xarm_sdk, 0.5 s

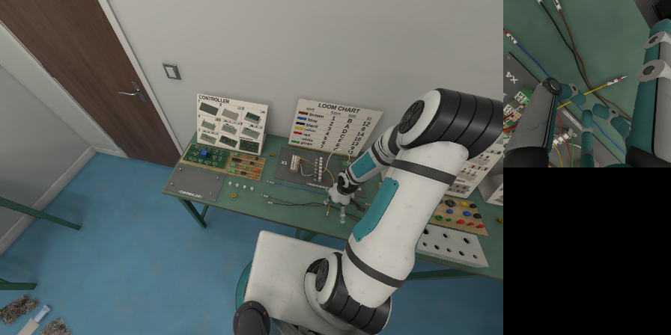R 458 -107 918, 7 -14 -99, 9 99 -14, 18, tips 0 -17 133, 113 -37 129, 10 13 133, -10 14 133, -113 -37 129. Base. Camera 11 204 1760, 53 14 -83, 25 -97 0
arm.set_servo_cartesian([457.9, -107.5, 918.3, -172.1, 4.7, 175.4])
arm.set_gripper_position(95)
arm.move_thumb(0.0, -17.0, 132.7)
arm.move_index(113.0, -36.6, 129.1)
arm.move_middle(9.9, 13.3, 132.7)
arm.move_ring(-9.8, 13.6, 133.0)
arm.move_little(-112.7, -36.9, 129.2)
base.move(0.0, 0.0, 0.0)

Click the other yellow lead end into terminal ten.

arm.set_servo_cartesian([449.4, -99.1, 909.4, -173.7, 2.6, 168.3])
arm.set_gripper_position(94)
arm.move_thumb(0.0, -16.6, 132.2)
arm.move_index(112.4, -36.4, 128.7)
arm.move_middle(9.4, 13.5, 132.4)
arm.move_ring(-9.8, 13.7, 133.0)
arm.move_little(-112.9, -37.0, 129.1)
